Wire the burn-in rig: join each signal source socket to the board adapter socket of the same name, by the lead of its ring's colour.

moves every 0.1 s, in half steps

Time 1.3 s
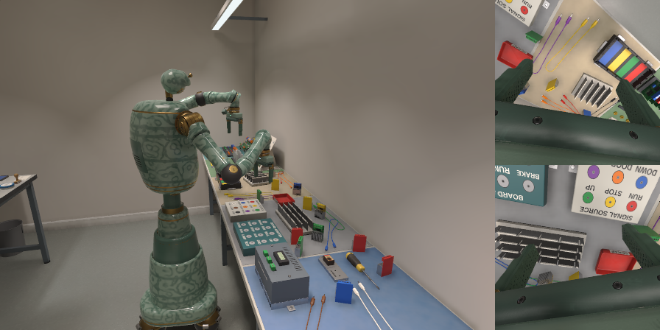C516 R520626613500600500441500581110e480601560 L480580689500600499441501580110e424529735

hold
R500498500
R504498502499496497500
R508496506499492493500
R515494511499486487500 L498498499
R521490516499480482500
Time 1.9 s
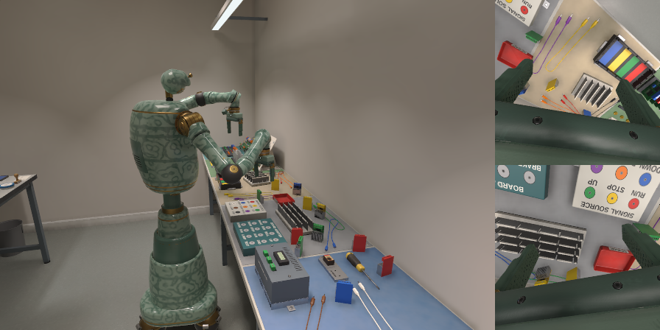C516 R522625614506600500436504577110e481602561 L480580689500600499440501580110e424529735

R527486523499476478500e508498510
R533480530497472472500e512496512
R538472537497466468500e512498517
R543464546498460462500e511500518
R544454557498456455500e512500521
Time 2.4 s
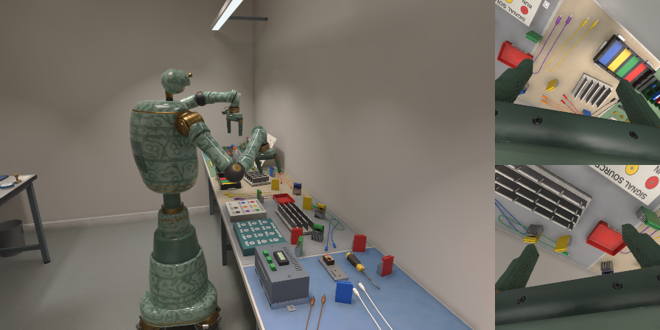C516 R532619623532595503420525555110e484601565 L480580689500600499441501580110e424529735

R543442570500452452500e515500524
R539428583500450447500e516498527
R532412595500446441500e518496528
R518396605501442435500e517496530
R501382615503442431500e518496532
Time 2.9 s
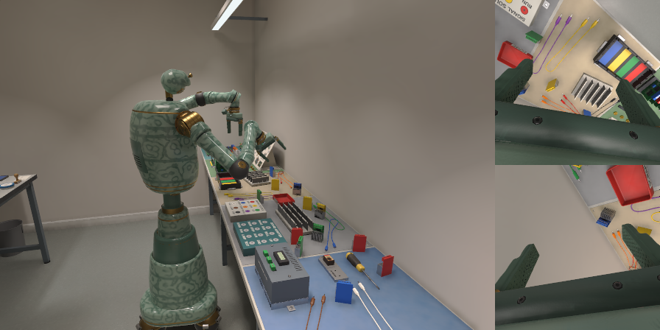C516 R541598647569568527428567516110e489600573 L480580689500600499441500580110e424529735

R480366623503440425500e519492535
R456352627506438419500e520490533
R443342612506442415500e520486529
R457338575501458406500e518480515
R486338531496478393500e515476496
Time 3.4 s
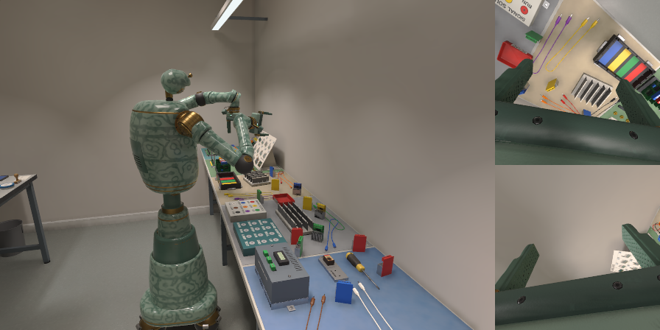C516 R532558676575508565494600494110e495596581 L480580689500600499440501580110e424529735

R498342504488494385500e515472482
R485352495482502380500e514470480
R461366498478506378500e512468479
R441390504474510378500
R427418511469512379500
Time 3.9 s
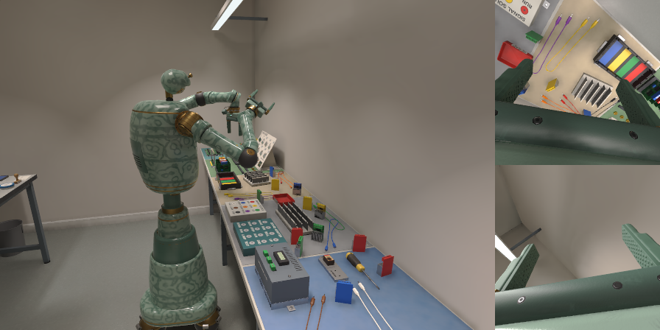C516 R524521677548448570585548477110e499587576 L480580689500600499441501580110e424529735

R423450516465514379500
R425482521461514382500
R434512525458516384500
R446538526456516388500
R462560525454512398500
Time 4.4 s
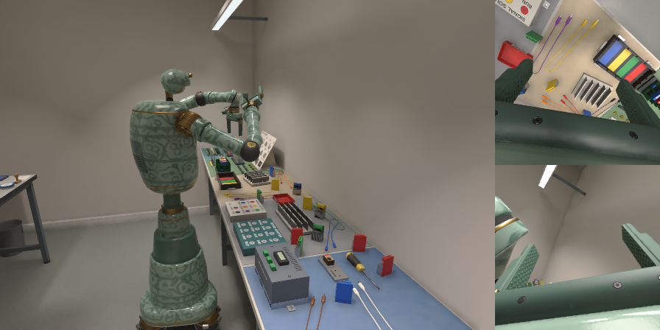C516 R506519683499452588573440468110e501578570 L480580689500600499441501580110e424529735

R477576522453508411500
R489584515451504423500
R505586504449502433500e504470486
R518586495450504440500e503476493
R522580490453500444500e506472496
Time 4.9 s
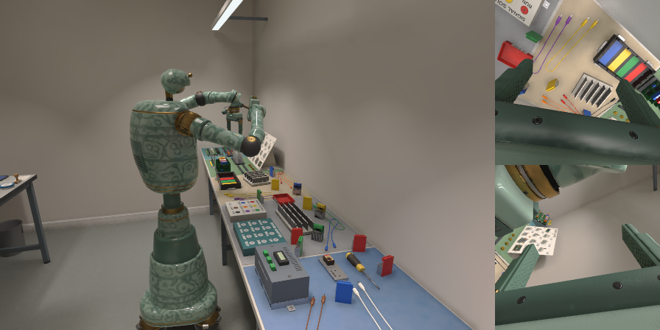C516 R505541686485503599511401504110e502571567 L480580689500600499441501580110e424529735

R518568489456494447500e510466502
R515556487458488452500e512464508
R509546484462484459500e511466509
R509538480466482463500e509468509
R511532476469484466500e508470510
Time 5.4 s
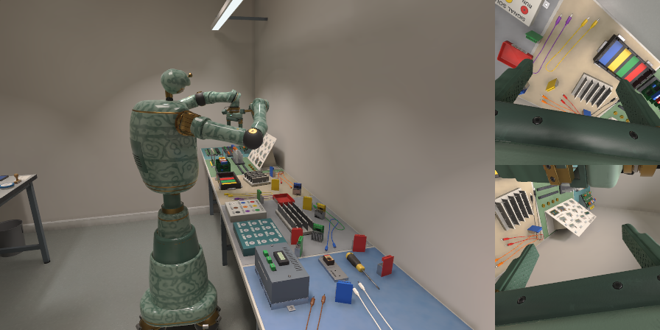C516 R509556682485544589467413537110e505563569 L480580689500600499441501580110e424529735

R513526477474484471500e506474505
R512520479478486475500e505476504
R509516480481488478500e504480506
R508512482485490484500e503484503
R506506487490492489500
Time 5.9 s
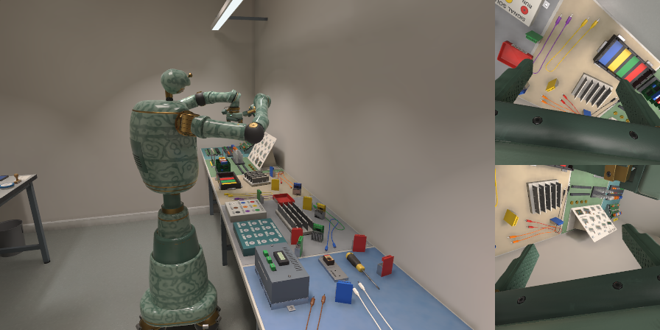C516 R512561676487563576444432547110e506557570 L480580689500600499441501580110e424529735

R504504491493496492500
R502502496495498496500
R499500497
R498498499
hold
hold
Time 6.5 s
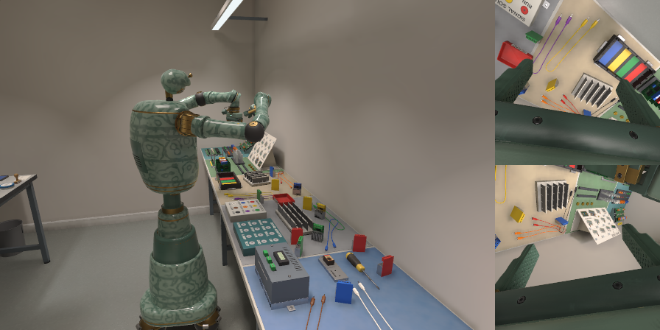C516 R513562675488567574440436548110e506556570 L480580689500600499441501580110e424529735

R500502500 L498502499
R500510500e500510500 L499510502e498498499
R500520500e502522501 L499520502e498502499
R499532502e504534502 L500530500e500512500
R499542502e504542500 L500542500e502520501
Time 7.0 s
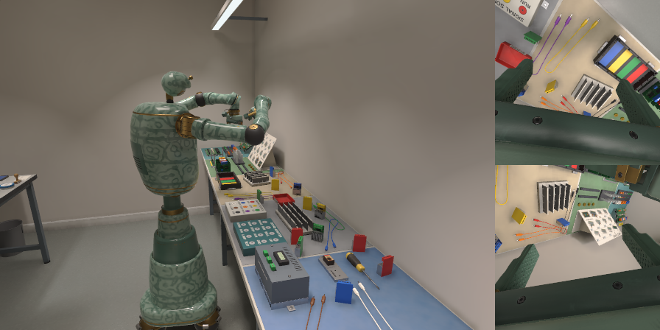C516 R513567675488567574440436548110e507560570 L480585689500600499440500580110e424531735

R500548500e503546497 L500550500e503528503
R500544500e503544497 L500544500e503530503
R498538499e504542500 L500538500e503530503
R498538499499500502500e506542501 L498538499e505532504
R500544500e506544501 L500542500e505534504
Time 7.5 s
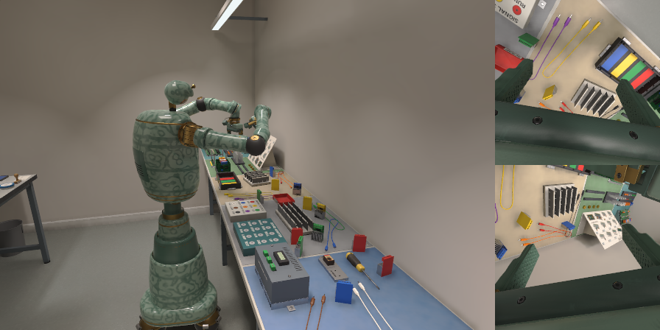C516 R513579675487567574441436548110e508572570 L480597689500600499441501580110e425539736

R500544500e506546501 L500544500499500502500e505536504
R500542500e506546501 L500544500e506536505
R500542500e504544500 L498542499e506534507
R498536499e504536500 L498534499e504528506
R497532501e505534498 L498532499e504526506
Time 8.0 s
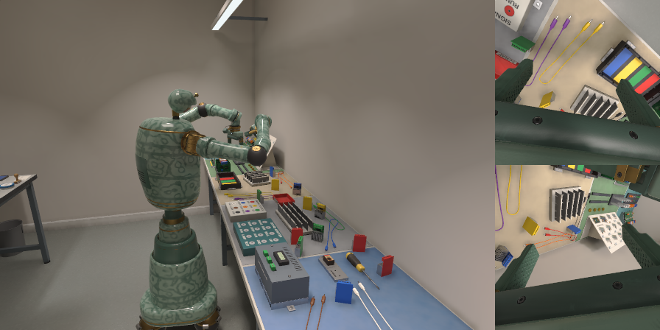C516 R513591675487567573441436548110e509584570 L480609689499600499441500580110e426548738

R497532501e506536501 L498534499e504528506
R500534500e506538501 L499534502e504528506
R500536500e507538499 L499534502e504530506
R498540499e507542499 L498540499e506534507
R498540499e507544499 L498542499e506534505
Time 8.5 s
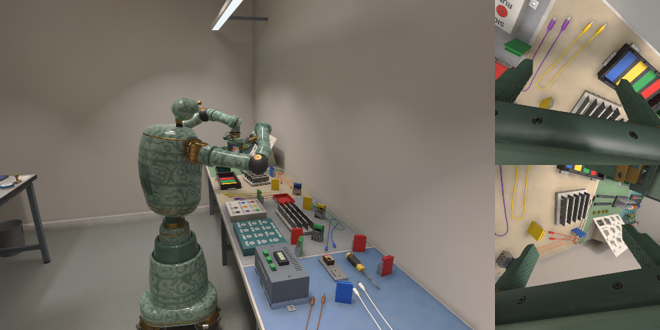C516 R513601675487567573441436548110e511595570 L480619689499600499440500580110e428556739

R498540499e507544499 L500542500e506532505
R498538499e507544499 L498538499e506530505
R498534499e507540499 L498532499e505526504
R496522498501500498500e508534501 L498522499501500498500e503520503
R496510498e504522500 L496512498e500508500
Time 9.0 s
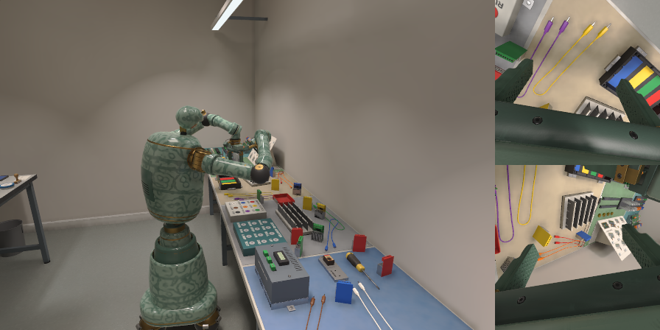C516 R513610675488567574440436548110e513606570 L480628689500600499440500580110e429564741

L496502498e499498497
R496498498
hold
hold
hold
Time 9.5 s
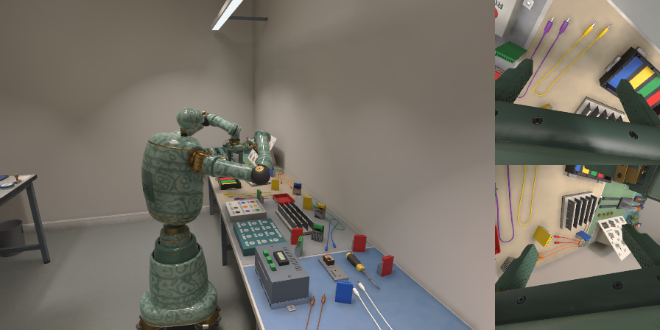C516 R513610675488566574440436548110e513607570 L479629689500600499440501580110e429563740

R502494505
R507480519504498502500
R512462541505494504500 L500500500
R514442561505490504500e530478575
R510424579505486504500e532460595
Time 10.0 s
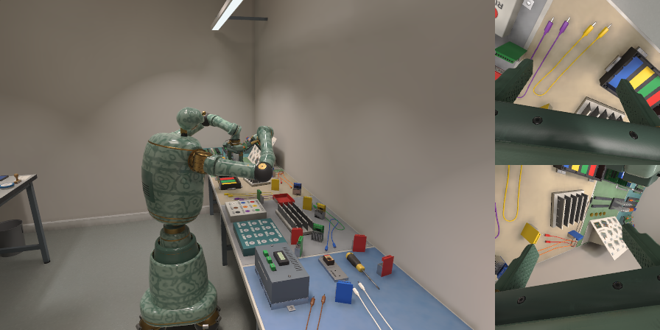C516 R515603683483564575440433544110e518605580 L480629689500600499440500580110e429563740

R500412588504484502500e527448611
R487406593500482500500e517436617
R473406589499482497500e504426614
R465412578498484495500e491422603
R463426562496486494500e482432579
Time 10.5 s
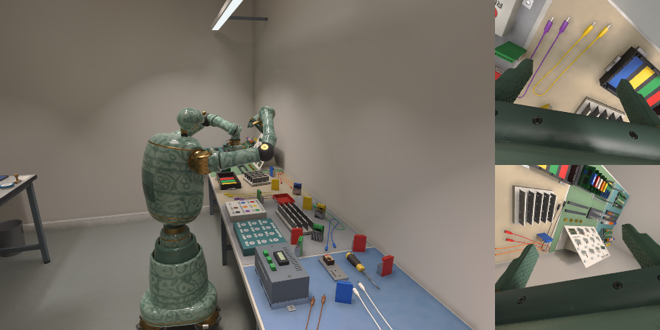C516 R511578706470565570433433533110e520587610 L480629689500600499440500580110e429564740

R468446542498490495500e482446560
R480470524500496496500e488468532
R491488509
hold
hold
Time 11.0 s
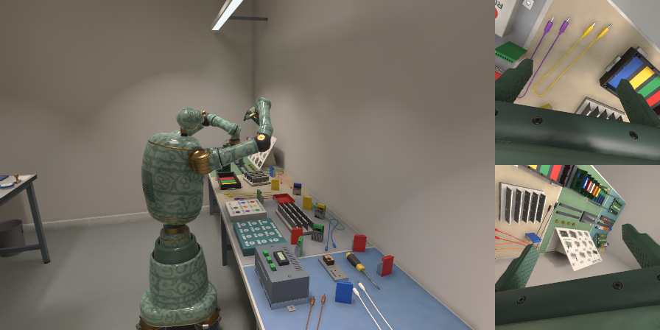C516 R506571713469566568430436531110e518579619 L480629689500600499440500580110e429563740

hold
R482532520500500500460 L486506527500488500460
R462564544500500500460 L472516553500476500460
R448580567500500500460 L463526571500468500460
R443576573500500500460 L463532573500466500460
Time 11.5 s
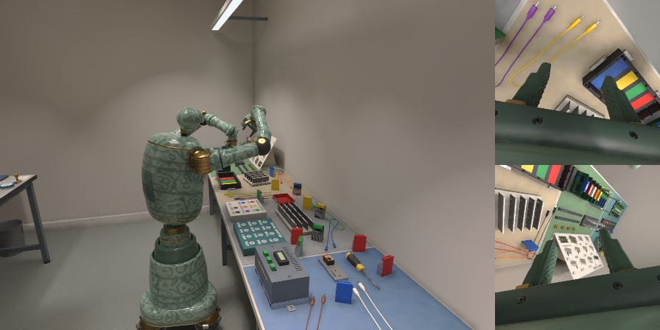C516 R498584723469567568430436531041e518585623 L474633701500600499427501568052e423563748

R451556566500500500471 L470534557502478501460
R461532553 L481530537502490501500
R479514528 L490516517
R492504507
hold
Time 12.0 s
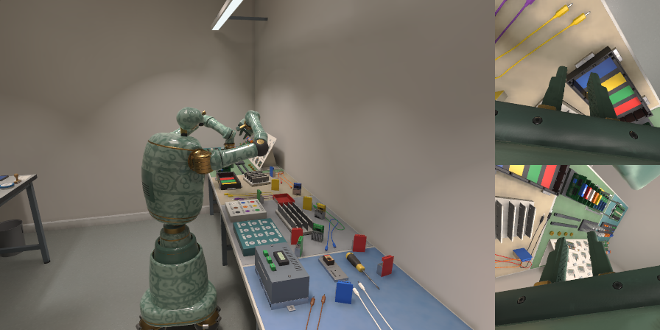C516 R491591733469567568430436531026e516588632 L470638708500600500422500562028e418565755

hold
R500498500
hold
B500501497
B499504488
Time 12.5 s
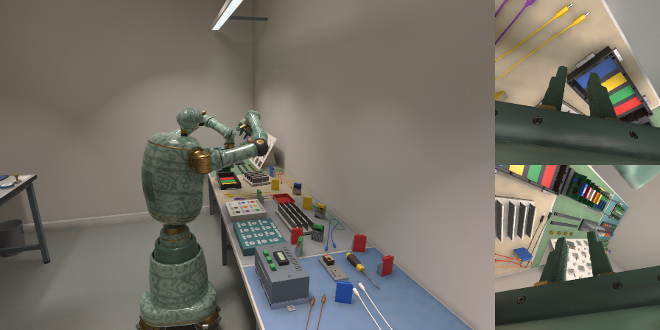C516 R492591732470567568430436532026e516588632 L470638707500600500422500563028e418565755

B498509476
B497514464
B497518452
B497522442
B496525435
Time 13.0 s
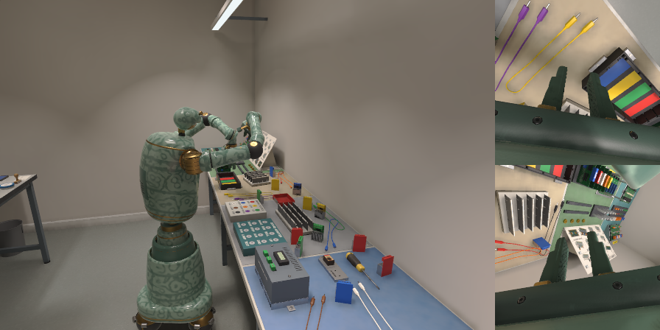C516 R500591720482567572437436543026e507588619 L474638699500600500434500575028e429565755

B496526430
B496528426
B496529424
B496528424
B496526428
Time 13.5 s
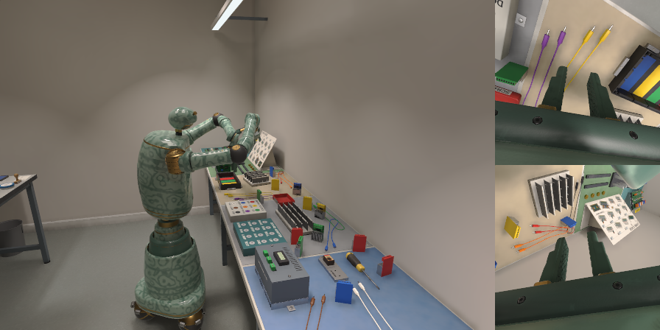C516 R507591698503567575451436559026e487588598 L477638685500600500458500591028e450565751

B496525434
B497523441
B497519450
B497514461
B498510473
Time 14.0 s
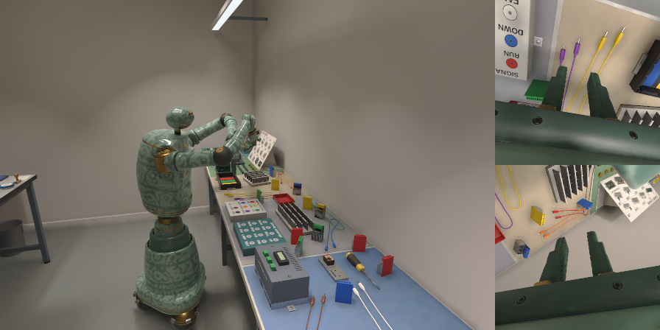C516 R509591682517567573463436567026e469588587 L477638675500600500476500597028e464565744

B499505485
hold
L500500500
hold
hold
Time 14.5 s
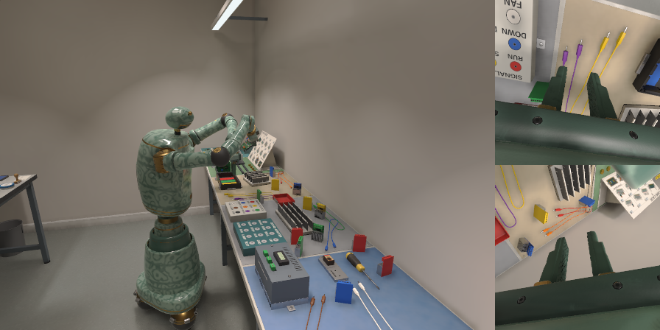C516 R509591680518567572464436568026e466588586 L477638674500600500477500597028e465565743

R492498503 L499538502
R485498504500498500500 L498580504
L498604505500498500500
L499606506
R497498501 L498590504
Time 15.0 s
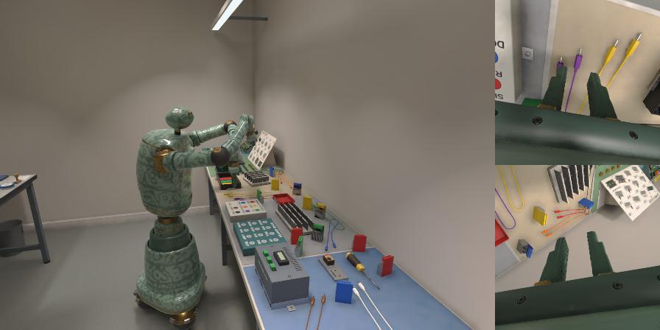C516 R508591681518567572464436568026e466588586 L477661675499600501476499597028e470577742

L498566504
L499534502
hold
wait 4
L497498501
hold
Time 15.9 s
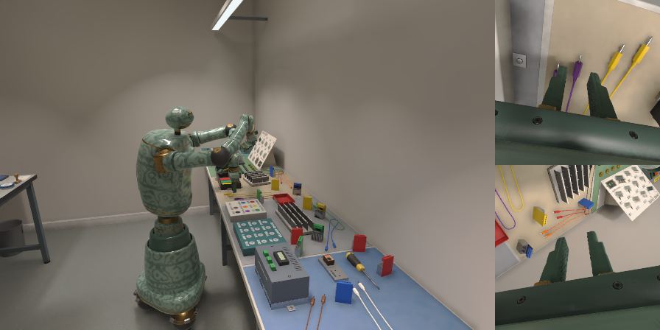C516 R507591681517567573464436568026e466588586 L477668675500600500476500597028e472583741

hold
hold
L499536502
L500570504
L500572504498498499500
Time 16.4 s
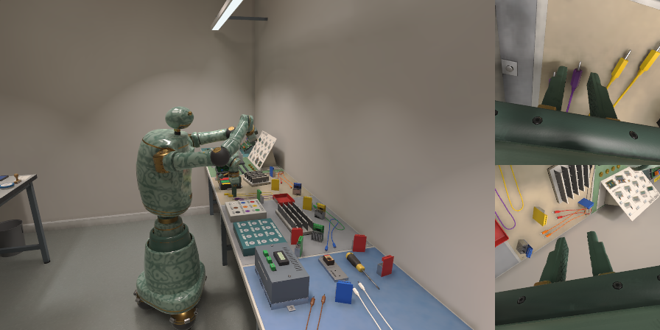C516 R507591681517567572464436568026e466588586 L477677676500600500476500597028e473588740

L498550504
L497526501
L498506499501500498472
hold
hold
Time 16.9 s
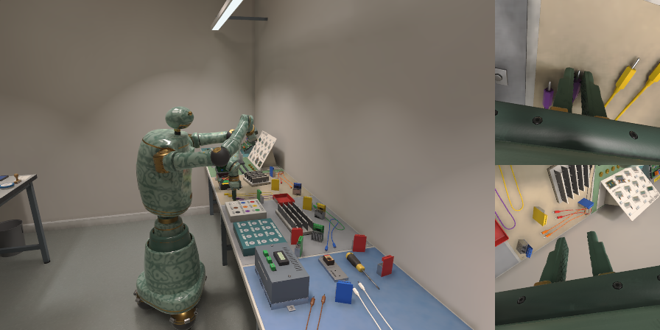C516 R507591681517567573464436568026e466588586 L477682676501600500475500597012e474592739

hold
L500492500
L503458503
L507420508
L521398516
L532392526500502500500
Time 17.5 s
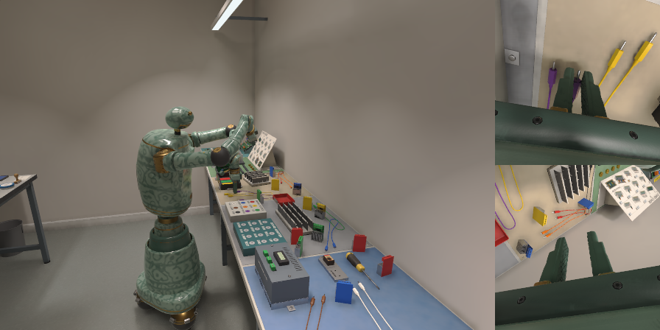C516 R507590681517567573464436568026e466588586 L479668678501600500475501597011e472582743

L543392531493516497500
L551394532484534491500
L555396534477552483500
L557398534472564474500
L561398534472570465500
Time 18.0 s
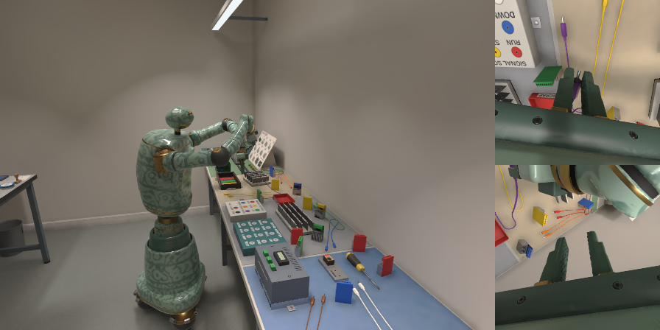C516 R507591681517567573464436568026e466588586 L493639686510598481513518598011e463577764

L562400532472572459500
L562398532474574451500
L560398532476572445500
L562396532481566441500
R503500503500500500514 L566396530483560440500
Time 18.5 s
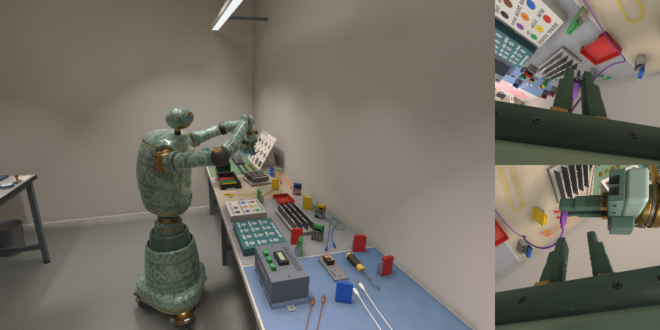C516 R507591681517567573464436568026e466588586 L510611695528580448577514562011e454586781

R525504518 L571402523487550441500
R549508533 L570418514488538449500
R553510537 L558460493491524465500
R544508533 L538500475497512483500
R525502518 L517510477499504493500
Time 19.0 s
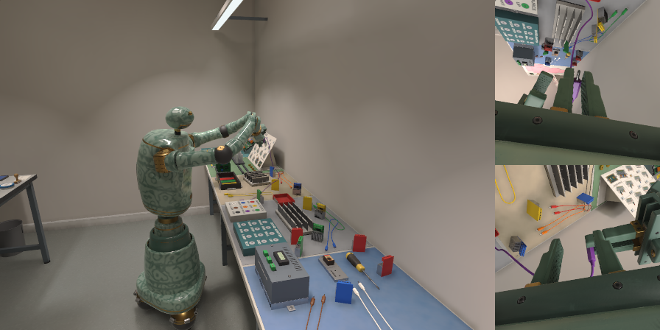C516 R518593689517567572464436568040e469588598 L525596696536563431592485535011e457591779

hold
L498500499
L498500499
hold
hold
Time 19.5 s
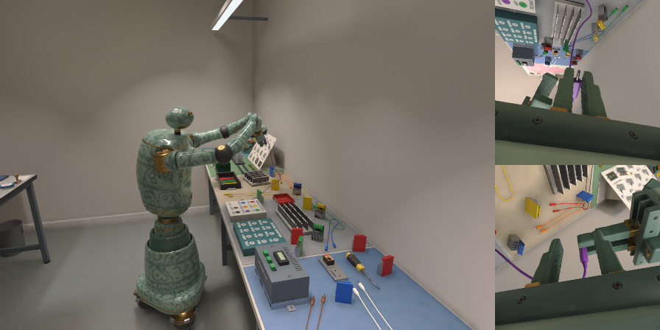C516 R519593689517567573464436568040e469588599 L526597695537562431592484535011e458592779

hold
R496498500 L498500499
hold
hold
hold
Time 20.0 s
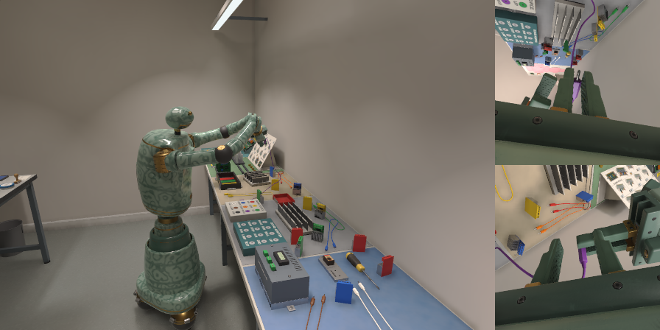C516 R519593689517567573464436568040e469588599 L526597695537562431592484535011e458592779

hold
hold
R520498509500498500486
R537498519499498502500
R538498522
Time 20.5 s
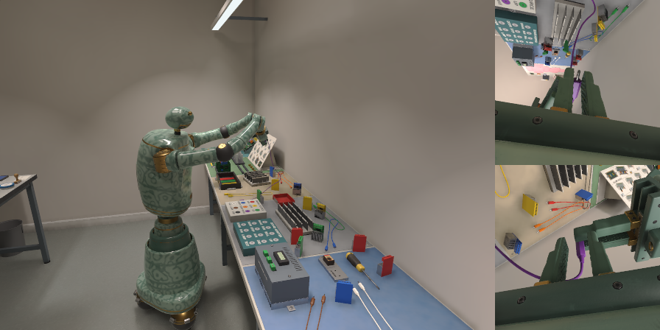C516 R524592692516567573464435567026e469588604 L526597695537562431592484535011e458592779

R529498518
R516496507500500500500
R504496502500500500473
hold
R498500499
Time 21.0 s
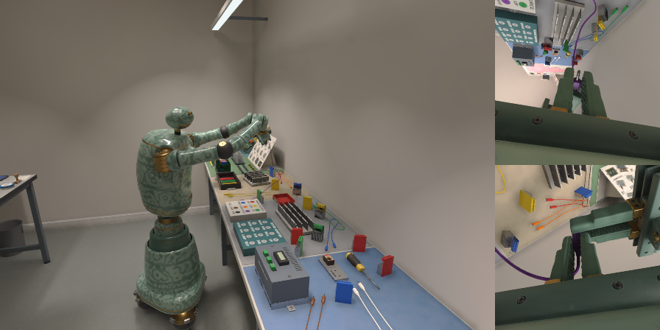C516 R527592693515567573464435567010e469586610 L526597695537562431592484535011e458592779

hold
L498498499500500500515
hold
hold
hold
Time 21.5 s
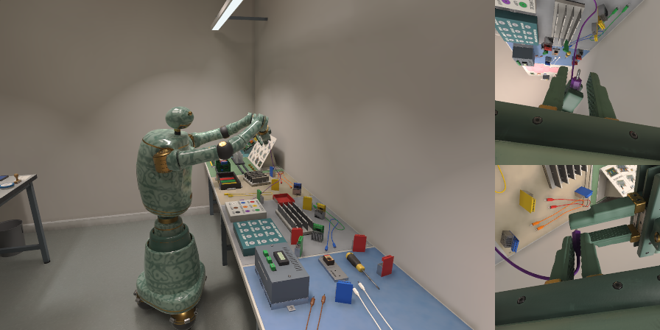C516 R527592693515567572464436567010e469586610 L526597695537562431592484535026e458592779

L497496503
L487478523
L473464540
L456476535
L444504512501496507500
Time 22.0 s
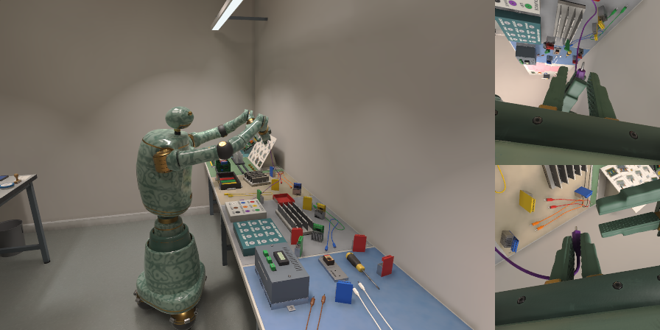C516 R527592694515567573464435567010e469586610 L519592702537562431592484536026e453591784

L442546478506480527500
L442582450509464548500
L443596437513450559500
L445598438518440563500e536454444
L445596442522432563500e538442430
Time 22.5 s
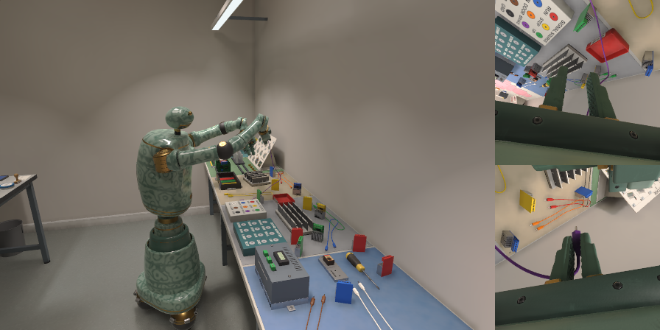C516 R527592693515567572464436567010e469586610 L504615688526585453568518571026e456584778

L448594446524426559500
L449596448527422552500
L452602452530420544500
L458604457530424536500
L461610460530430527500
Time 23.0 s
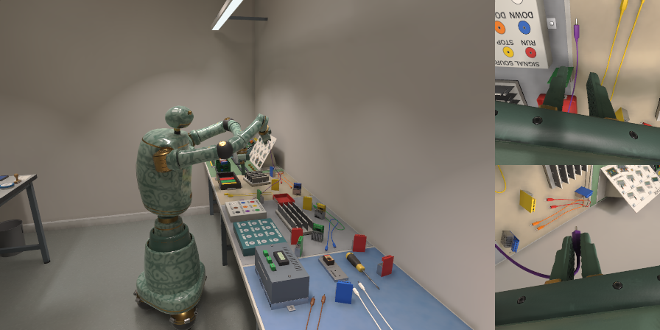C516 R527592693515567572464436567010e469586610 L492643674506599491496510599026e467574751

L466612467521452516500
L475610473512472508500
L482590481505488502500
L489564486
L493532492
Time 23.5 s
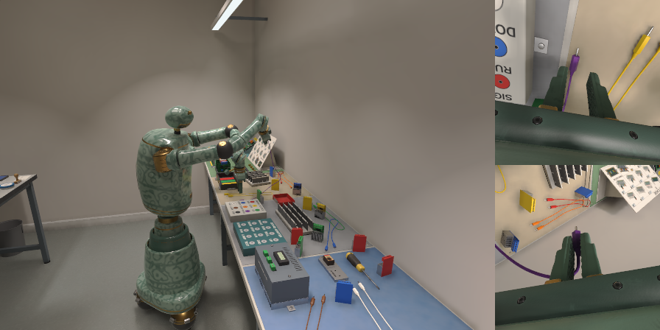C516 R527592693515567572464436567010e469586610 L486668669500600501477499597026e473583734

hold
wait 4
L500498500
hold
hold
hold
